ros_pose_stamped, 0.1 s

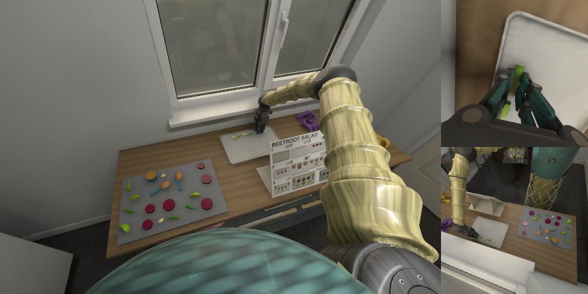R 892 -504 28, -1 0 -100, -100 -2 1, 15. Base. Head -15 48. Camera 127 -22 816, 65 -17 -74, -26 -97 0
pose: {position: {x: 0.8922, y: -0.5035, z: 0.0279}, orientation: {x: 0.715, y: -0.699, z: -0.003, w: 0.003}}
gripper: {position: 0.0147}
base: {forward: 0.0000, left: 0.0000, turn_left: 0.000}
head: {pan: -0.261, tilt: 0.838}

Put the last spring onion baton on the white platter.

pose: {position: {x: 0.8921, y: -0.5031, z: 0.0227}, orientation: {x: 0.716, y: -0.699, z: -0.003, w: 0.003}}
gripper: {position: 0.0117}
base: {forward: 0.0003, left: 0.0000, turn_left: 0.000}
